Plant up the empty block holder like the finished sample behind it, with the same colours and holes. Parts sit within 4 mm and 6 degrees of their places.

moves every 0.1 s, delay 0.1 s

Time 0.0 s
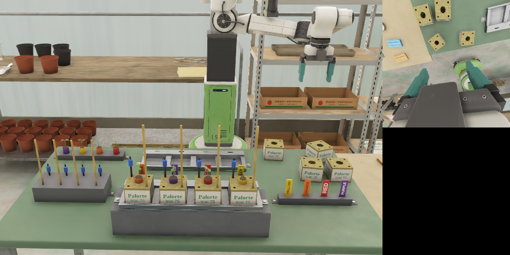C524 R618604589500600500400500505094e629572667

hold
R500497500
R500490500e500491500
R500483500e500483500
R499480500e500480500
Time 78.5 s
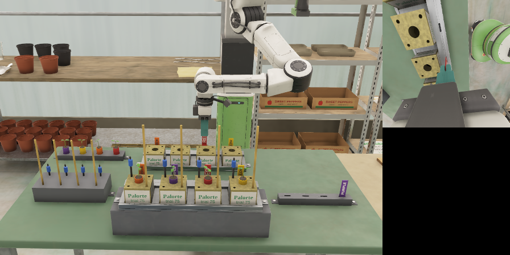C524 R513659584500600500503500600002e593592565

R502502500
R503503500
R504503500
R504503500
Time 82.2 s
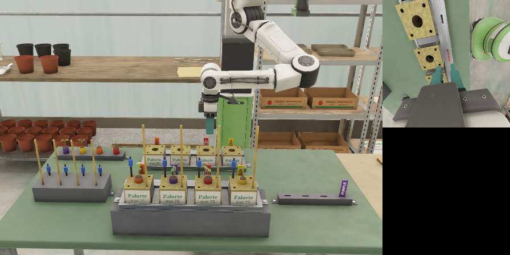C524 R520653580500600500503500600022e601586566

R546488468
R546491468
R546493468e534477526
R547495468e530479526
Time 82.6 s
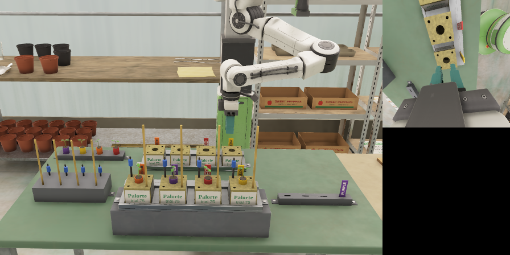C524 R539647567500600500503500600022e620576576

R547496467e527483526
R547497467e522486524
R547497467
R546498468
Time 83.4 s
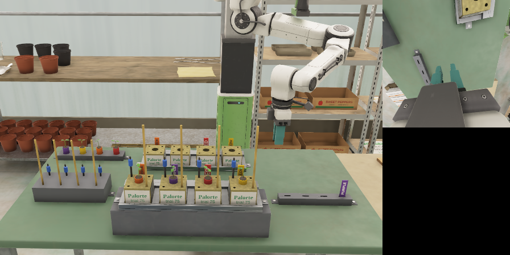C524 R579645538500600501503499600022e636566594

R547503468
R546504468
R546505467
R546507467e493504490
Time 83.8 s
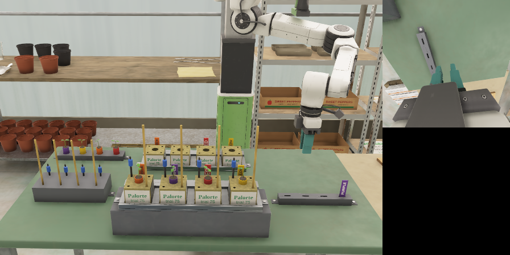C524 R599646524500600501503499600022e637567594

R545510468
R542514470
R537521474
R527526480
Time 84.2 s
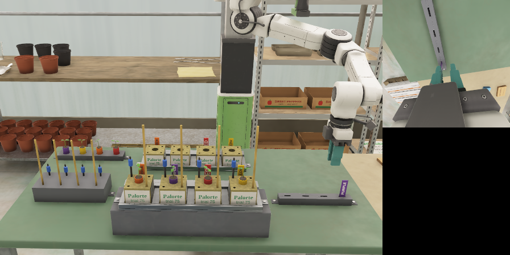C524 R618651511500600501503499600022e632570589

R513532490
R502531497
R499525500
R499515500e496505498
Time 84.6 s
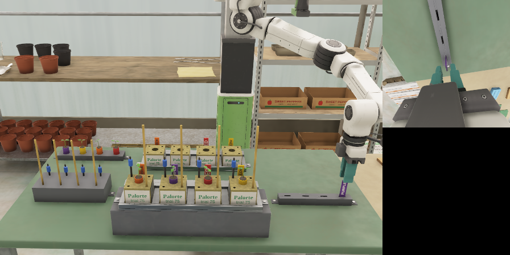C524 R626663505500600501503499600022e626579584

hold
hold
R499500500
hold
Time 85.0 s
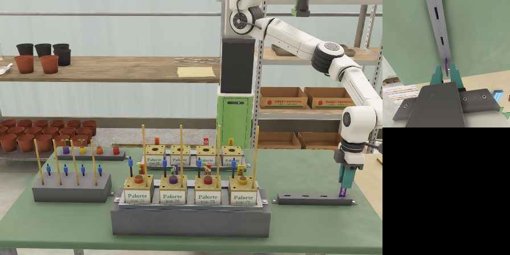C524 R625667505500600500503500600022e625580583

R499500500500500500478
R500499501
hold
hold
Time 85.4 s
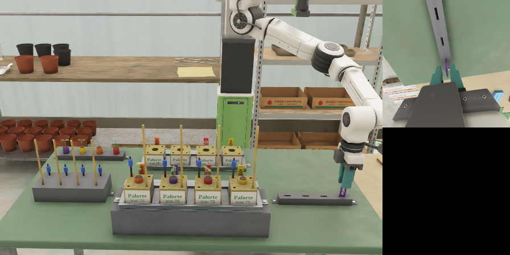C524 R625667505500600500503500600022e625580583

hold
hold
hold
hold
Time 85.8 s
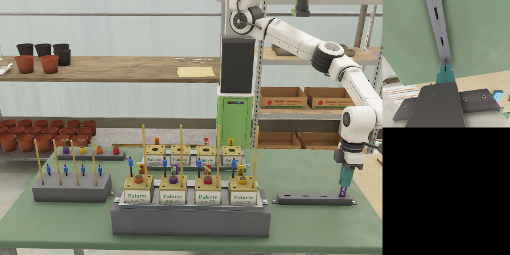C524 R625667505500600500503500600002e625580583

R500494500
R500483500
R499472501
R495466503
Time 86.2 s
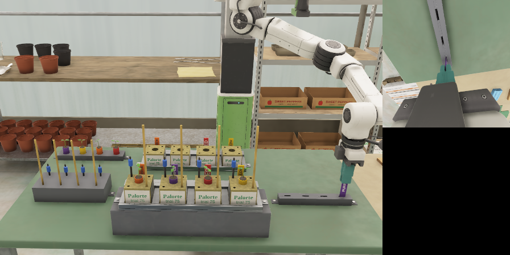C524 R625662505500600500503500600002e626578584

R485467508
R471473516e514481513
R460481523e513483513
R455486526e510487511
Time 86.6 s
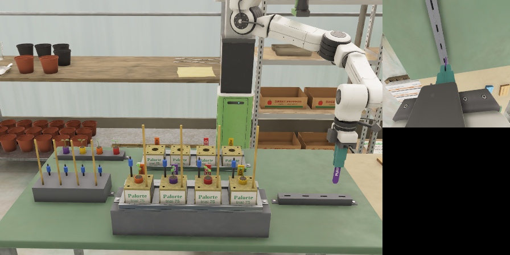C524 R617650510501600500503500600002e632571588

R454490527e507491508
R453492527
R452493527
R452494527
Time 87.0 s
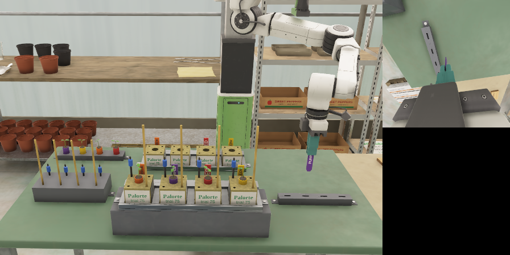C524 R597645522501600500503500600002e635566592

R452495527e498512500
R452496527e496513497
R453497526e493506491
R453497526
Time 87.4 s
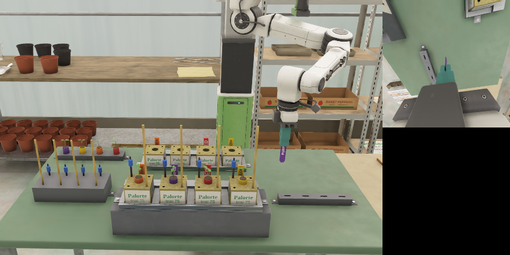C524 R577643533500600500503500600002e634569591

R453498527
R452499527
R452499527
R453499527e479506477
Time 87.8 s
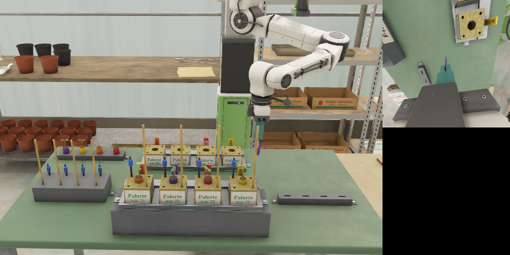C524 R557643545501600500503500600002e629571585

R453500527
R453501527
R452501527
R453502526
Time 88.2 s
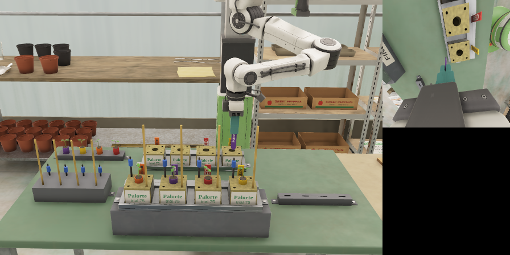C524 R537643557500600500503500600002e619575575

R453503527e459511474
R453503527
R453504527
R453506527500501501500
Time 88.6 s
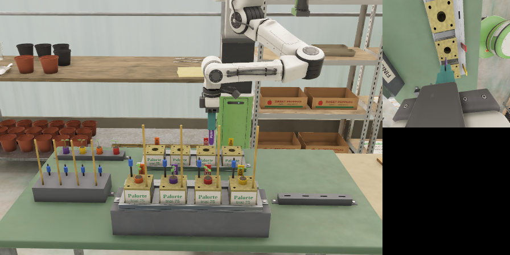C524 R517644568501600500503500600002e601580564

R453507526
R454509526
R458513524e449514493
R464518521e457513497
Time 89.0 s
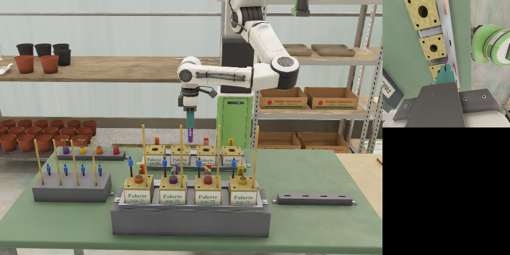C524 R497648580500600500504500600002e579587558

R475521515
R488522507
R497517501
R500510500500500500500
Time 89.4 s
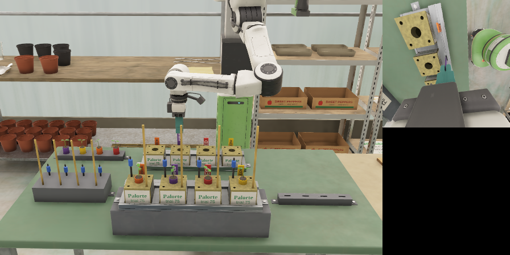C524 R488657585500600500504500600002e566593558

hold
R500501500
hold
hold
hold
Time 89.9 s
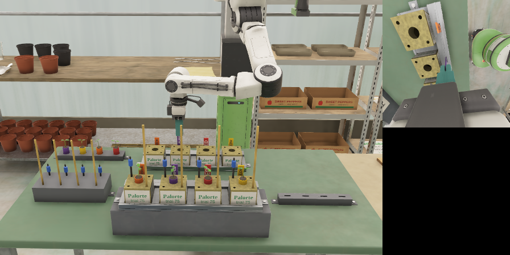C524 R488659585500600500504500600002e566594558

hold
R501500500
R503501500
R504503500
R504503500
R504503500
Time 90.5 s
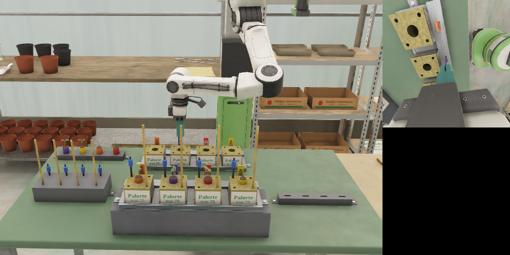C524 R490660584500600500504500600002e568594559

R502504500
R501505501
R500505501
R500505500
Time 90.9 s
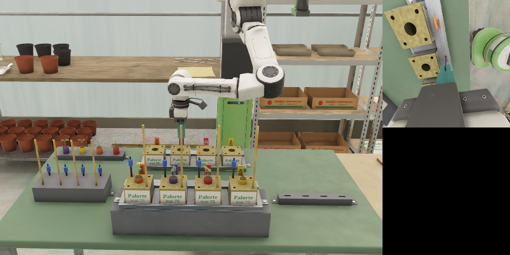C524 R490662585500600500504500600002e569595559

R500506500
R500506500
R500505500
R500505500
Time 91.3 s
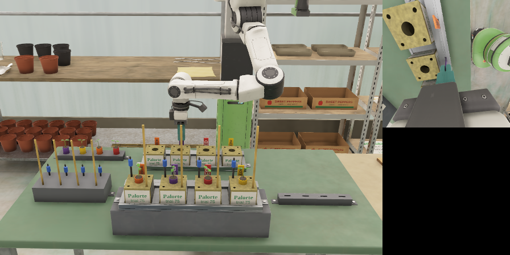C524 R490664584500600500503500600002e569596560

R500506500
R500505500
R500503500
hold
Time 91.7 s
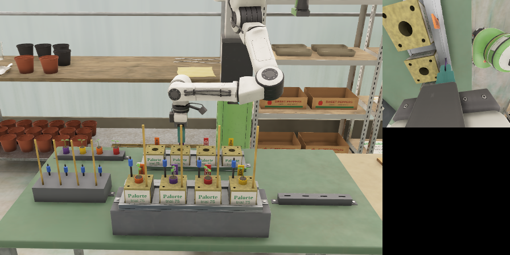C524 R490666584500600500504500600002e569597560

hold
R500500500500500500538
hold
hold
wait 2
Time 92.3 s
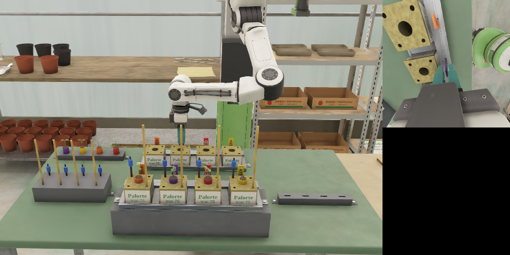C524 R490666584500600500504500600019e569598560

hold
hold
hold
R500497501
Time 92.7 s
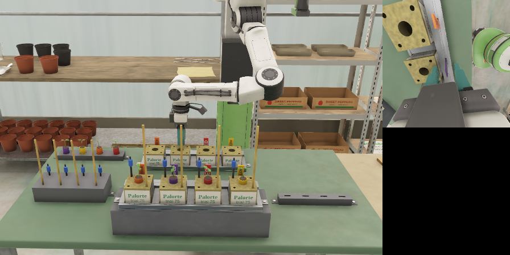C524 R490666584500600500504500600040e569598560

R500486501
R501474499500499500500
R505467493500497500500e505482492
R509468487500493500500
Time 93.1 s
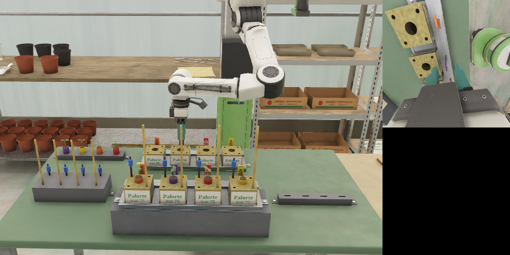C524 R491659584500600500502500600040e569595559

R512476482500488500500
R513485480500483500500
R514490479500481500500
R515492478500481500500
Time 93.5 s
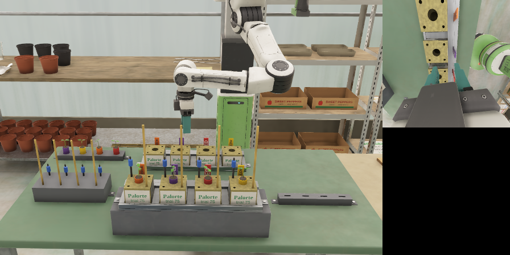C524 R496650576500600500483500599040e575590558

R515493478500482500500
R516494478500482499500
R516495478500481499500
R515496478500481500500e516498505
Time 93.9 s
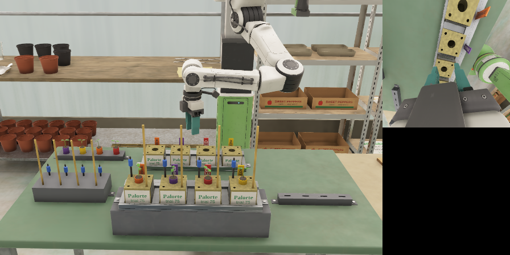C524 R502647567500600500457500590040e584590560

R515497477500482500500e515498505
R515498477499482500500e514498505
R515499478500481500500
R515499478500481500500
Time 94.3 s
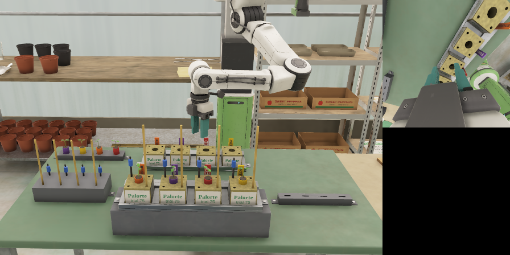C524 R509646557500600500434500575040e590590562

R516499477500482500500
R516500477499482500500
R516501477500481500500
R515502478500481500500
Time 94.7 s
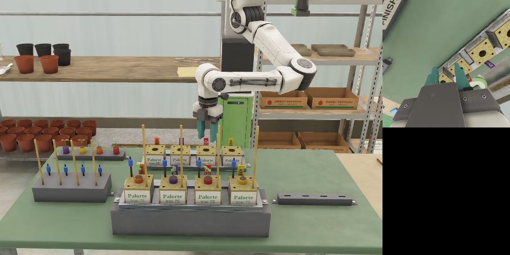C524 R515646547500600500416500554040e595590565

R515503478500482500500e508500504
R515504478500482500500
R515504478500481499500
R515506478500482500500
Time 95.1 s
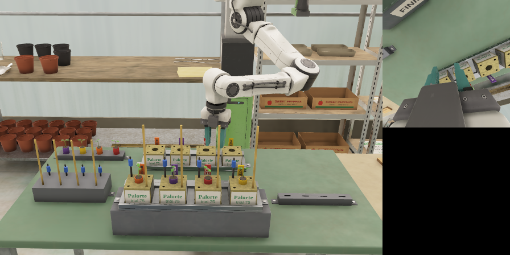C524 R522647537500600501404500529040e599591567

R514509479499483500500
R513512481499485500500
R508513487500490500500
R505512493
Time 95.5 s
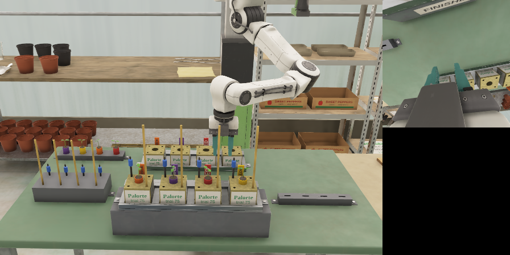C524 R527652529500600500400500505040e600593569

R502507497
hold
hold
hold
B500498500
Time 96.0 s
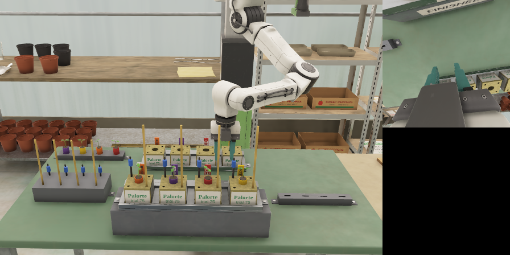C524 R528654528500600501400500503040e599595569

B500492500
B500483500
B500475500
B500468501
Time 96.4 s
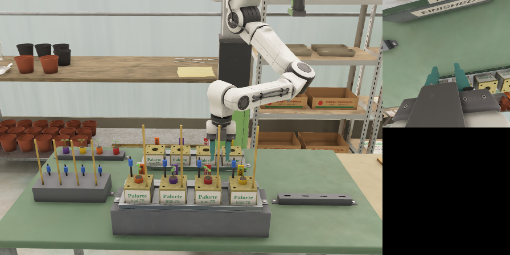C524 R523654528500600500400500504040e596595570

B500461501
B501455501
B501449500
B500444500
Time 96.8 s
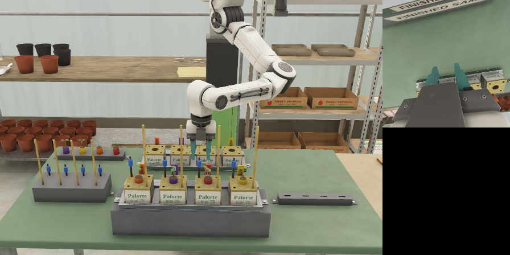C524 R505654528500600500400500503040e579595570

B500441501
B501438501
B501436501
B500436501
